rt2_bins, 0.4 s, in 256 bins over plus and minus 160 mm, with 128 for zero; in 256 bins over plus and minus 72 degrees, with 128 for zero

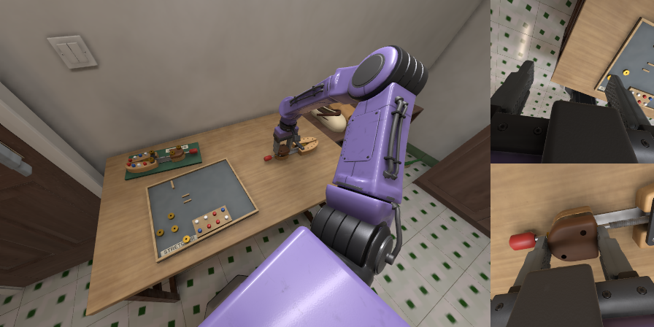R 443 -545 57, 0 0 -100, -26 -97 0, 61. L 600 240 317, 0 0 -100, 0 -100 0, 94. Base. Head -39 49. Camera 111 -49 598, 51 -41 -75, -63 -78 0

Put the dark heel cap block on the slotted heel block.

0 128 128 121 128 128 128 117 128 128 128 128 128 128 0 128 128 128 128 128
